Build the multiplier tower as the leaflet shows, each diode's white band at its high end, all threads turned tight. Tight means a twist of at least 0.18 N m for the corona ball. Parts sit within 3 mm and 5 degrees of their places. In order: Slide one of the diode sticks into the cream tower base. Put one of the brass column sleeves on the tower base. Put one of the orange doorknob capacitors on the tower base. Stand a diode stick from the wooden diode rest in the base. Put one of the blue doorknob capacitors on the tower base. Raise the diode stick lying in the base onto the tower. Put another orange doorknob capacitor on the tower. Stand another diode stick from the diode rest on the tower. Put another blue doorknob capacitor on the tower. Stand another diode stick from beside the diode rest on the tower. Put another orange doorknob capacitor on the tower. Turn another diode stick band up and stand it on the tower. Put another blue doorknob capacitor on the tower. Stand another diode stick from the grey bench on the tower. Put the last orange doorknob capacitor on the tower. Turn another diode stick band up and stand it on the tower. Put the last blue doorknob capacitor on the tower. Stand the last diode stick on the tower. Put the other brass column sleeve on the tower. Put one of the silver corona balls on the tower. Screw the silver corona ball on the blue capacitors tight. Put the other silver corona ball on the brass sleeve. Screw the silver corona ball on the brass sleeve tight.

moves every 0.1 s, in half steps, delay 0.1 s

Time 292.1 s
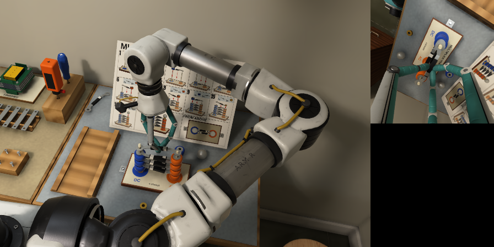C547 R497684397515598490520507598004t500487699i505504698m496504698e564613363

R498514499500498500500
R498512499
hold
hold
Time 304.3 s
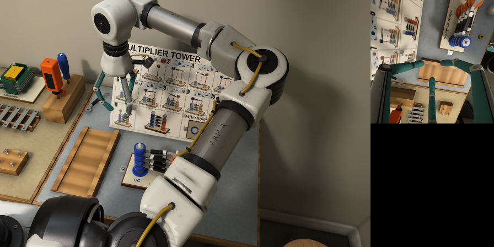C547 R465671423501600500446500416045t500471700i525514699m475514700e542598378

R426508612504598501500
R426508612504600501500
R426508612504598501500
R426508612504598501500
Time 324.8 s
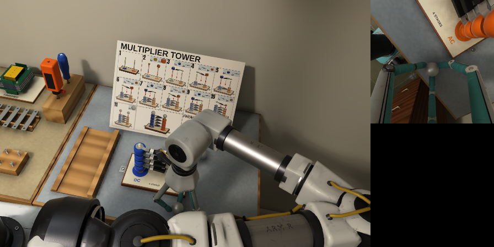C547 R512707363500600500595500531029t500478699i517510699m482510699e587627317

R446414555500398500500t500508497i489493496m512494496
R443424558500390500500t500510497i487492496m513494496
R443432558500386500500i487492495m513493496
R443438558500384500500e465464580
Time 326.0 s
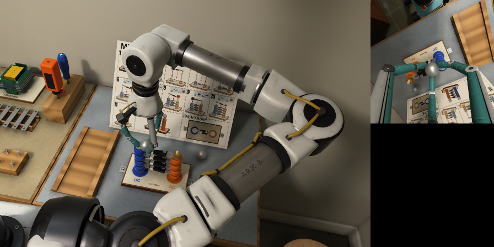C547 R486674392500600499453500588028t500479699i517510699m482510699e567610359

R484510513500474500500e492506512
R492512504e501508503
R496506502502496501500
Rt500508498i489493496m511494496
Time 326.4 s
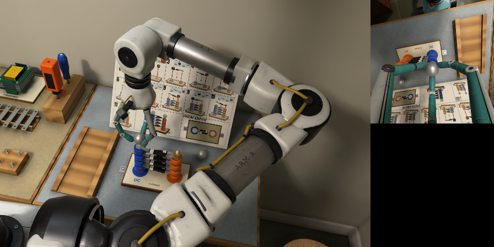C547 R482675396500600499435501576028t500479699i517510699m482510699e564609363

Rt500506498i492494497m509496497
hold
Ri491494497
Rt500506499
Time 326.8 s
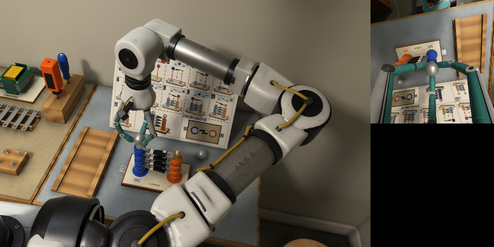C547 R482675397499600500435500576029t500478698i518509699m482511699e564610363

hold
R498504496
R498508496501500498500
R499512497
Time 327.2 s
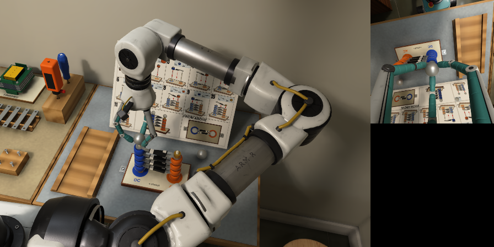C547 R482676397499600500435500576029t500478699i518509699m482511699e564610363

R498512499
R497512498
R497510498500502500500
R497508498500508500500
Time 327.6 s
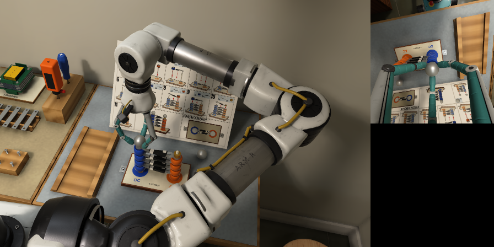C547 R482678397500600500435500576029t500478699i518509699m482511699e564611363

R498504499500522500500
R498502499500562500500i490495497m508495497
R497500498500604500500e502488494
R497498498500634500500
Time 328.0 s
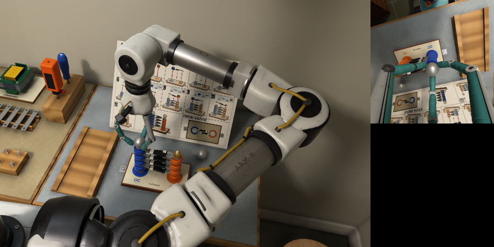C547 R482679397500600500445500584029t500479699i518509699m483511699e564611363

R498498496498648499500
R498498496500654500500e502486489
R498498499500656500500i490495497m508493498
R497498498500658500500t500507498i489494496m509492497e502482489
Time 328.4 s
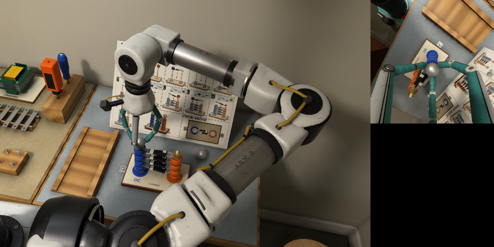C547 R482679397500600500518500598029t500479699i518510699m482511699e564608362

R498498496500658500500t500506498i490495497m508493497
R498498496500658500500i489494497m509493497e501478488
R498498496500658500500i490495497
R498498496500658500500t500507499i489494497m510493497
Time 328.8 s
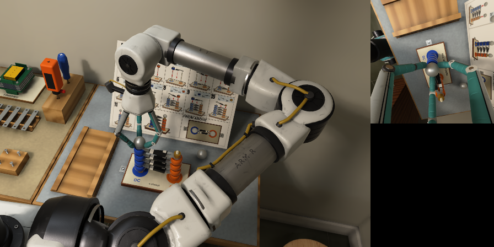C547 R482679397500600500587501549028t500479698i517510699m482511699e564605361

R497498498500658500500t500508498i487493495m511492496e502482489
R497498498500658500500t500509498i485492495m512491496
R497498498498658499500t500507498i487494496m510492497e498480492
R497498498498658499500t500506499i490495497m507494498
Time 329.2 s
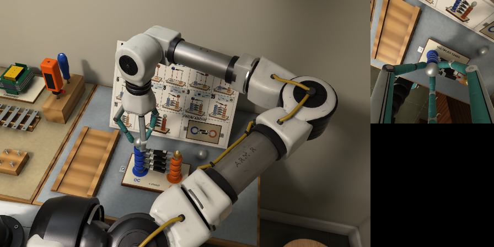C547 R482679397499600500594500465028t500479699i518509699m483511699e563602360

R497498498500658500500t500507498i488495496m509493497e498476489
R497496498500658500500t500508498i487494496m510492497
R497498498500658500500t500509497i486493495m511492496
R497498498500658500500t500506498i490495497m508494497e498478489
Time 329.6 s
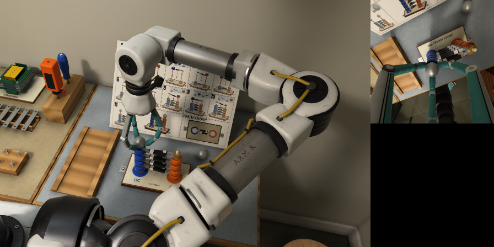C547 R482679397500600500534500406028t500479699i518510699m482510699e562598359

R497498498498658499500t500507498i488495497m509493497
R497496498499658497500t500506498i490496497m508494497e492468490
R497496498498658499500t500506499
R498496499501658498500
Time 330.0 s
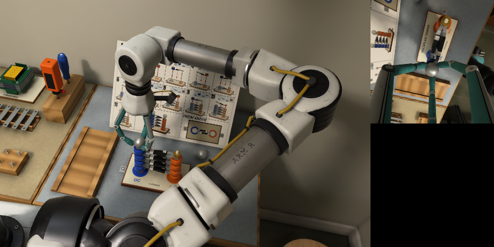C547 R482679396500600500450500413028t500478699i517509699m482510699e561594358

R498496499500658500500t500507498e496472485
R498498499500658500500
R498496499500650500500t500508498i488494496m511494497
R498496499500610500500t500509498i487493496m513493496
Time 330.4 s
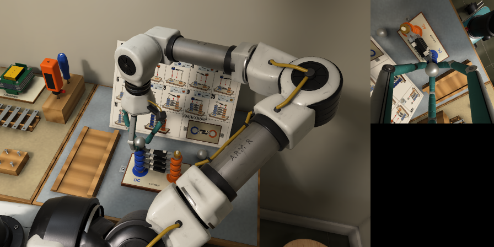C547 R482679396500600500402500483028t500479699i517510699m482510699e559588356

Rt500506499i491495497m509495497
Rt500507498i489494496m510494496
Rt500508498i487493496m511492496
Rt500509497i486492495m513492496
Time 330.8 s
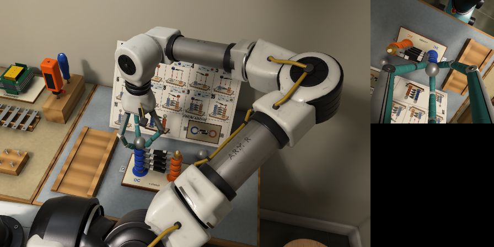C547 R482679397500600500404500529028t500479699i518510699m482511699e558586356

R497496498
hold
R497496498500502500500t500507498i489494496m509494497
R497496498500508500500t500502500i496498499m503498499
R497496498500516500500t500499500i501500500m499500500
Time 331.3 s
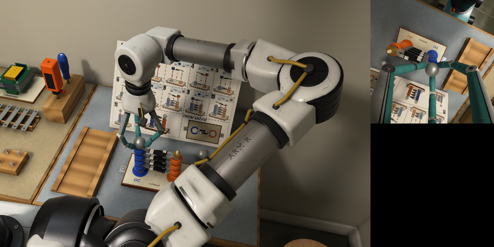C547 R482679397500600500405500531028t500479699i518510699m482511699e558586356

R497496498501518498500t500499500i501501500m499501500
R497498498501508498500t500499500i501501500m499501500
R498498499500460500500t500498500i501502500m498501500e506508499
R498498499500408500500t500497500i502502500m497501500
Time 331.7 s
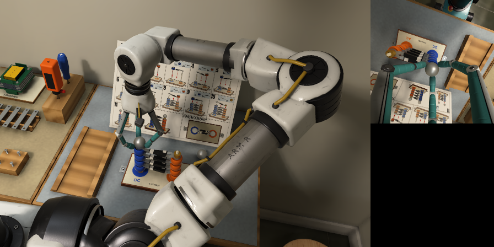C547 R482679397500600500407500536033t500477699i520511700m480512699e558585356

R498498499500368500500m498501500
R499498497500348500500t500499500i503502500m498501500e517538507
R499498497500342500500
R498498499500338500500t500499500e513530506
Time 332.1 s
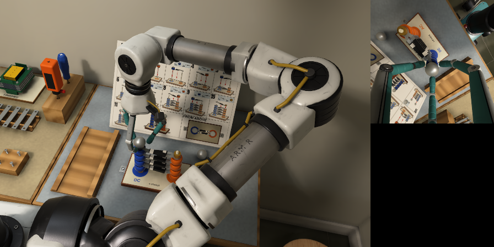C547 R482679397500600500405500468039t500474699i523513700m478513699e560589357

R497498498500338500500
R497496498501338498500
R497496498502338501500
R498498499502338501500e512534503
